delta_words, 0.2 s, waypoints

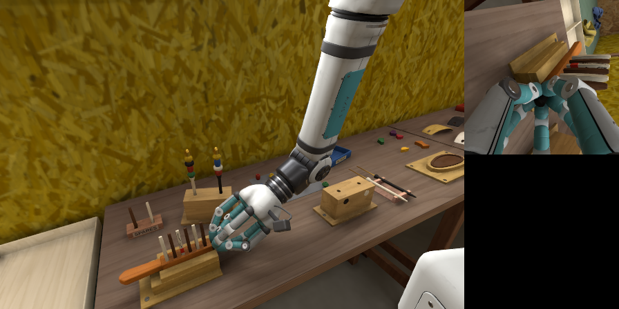R -54 377 338, -80 49 -35, -52 -27 81, 7, tips 0 -11 145, 11 -5 146, 7 11 145, -7 9 146, -11 -4 146. Base. Camera 424, -3 46 89, 100 7 0

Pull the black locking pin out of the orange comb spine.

R right 6 away 3 tipaway 0 open 25t500529477i461514462m477467463r524468462l538512463 B500500500
